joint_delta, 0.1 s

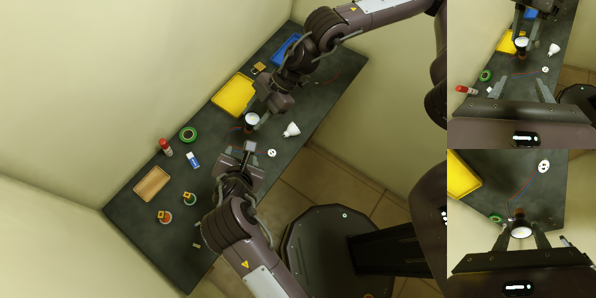R joints 95 114 -101 129 -49 1 79, 404 -389 976, 55 24 -80, -41 91 0, 48. L joints 68 -7 -66 63 -67 -1 -154, 452 -272 987, -16 -71 -69, -88 42 -23, 60. Torso joints 741. Camera 494 -13 1613, 0 -41 -91, -99 10 -5

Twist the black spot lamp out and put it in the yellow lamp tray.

R510512478527566525465490 L489507504492514538481500
